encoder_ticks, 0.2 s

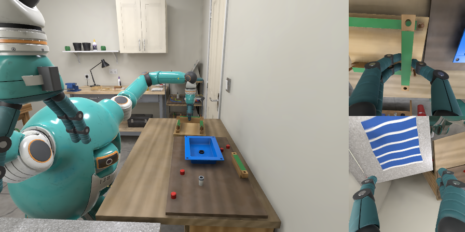R joints 49 140 1 102 -36 107 113, 300 -366 311, 0 0 -100, 0 100 0, 126, tips 0 -75 146, 12 74 147, -12 74 147. L joints 93 116 -64 108 -71 94 -64, 378 483 108, -1 3 -100, 14 -99 -3, 14, tips 0 15 144, 12 -16 146, -12 -16 146. Torso joints 419. Base. Camera 557 -568 454, -24 92 -30, 97 25 0
2609,3640,2060,3208,1634,3261,3335,126,0,-75,146,12,74,147,-12,74,147,3107,3370,1324,3281,1241,3114,1319,14,0,15,144,12,-16,146,-12,-16,146,419,0,0,2048

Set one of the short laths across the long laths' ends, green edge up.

2609,3640,2059,3208,1634,3261,3335,126,0,-75,146,12,74,147,-12,74,147,3108,3370,1324,3283,1241,3114,1321,0,0,-5,135,12,2,138,-12,2,139,419,0,0,2048
